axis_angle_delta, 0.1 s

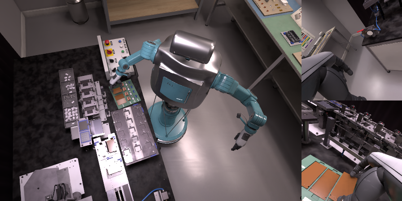R 175 -443 225, 19 25 -95, 79 -61 -1, 35, tips 15 12 124, 15 80 125, 7 44 64. L 265 465 464, 0 0 -100, -100 -1 0, 39, tips 15 -10 124, 15 -84 125, 6 -44 74. Base. Camera 798 84 1634, -42 -15 -89, -45 89 6

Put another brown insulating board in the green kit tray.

right position: 0.0 -0.1 -0.8; rotation: 0.62 -0.74 0.27 1.9; gripper: 2.0; thumb: 0.0 0.8 -0.1; index: 0.1 -0.8 -0.1; middle: 0.0 0.0 0.0
left rotation: 0.24 0.96 -0.13 0.1; gripper: 3.9; thumb: -0.1 0.1 0.0; index: 0.0 0.1 0.0; middle: 0.0 0.0 0.0
base: 0.0 0.0 0.0
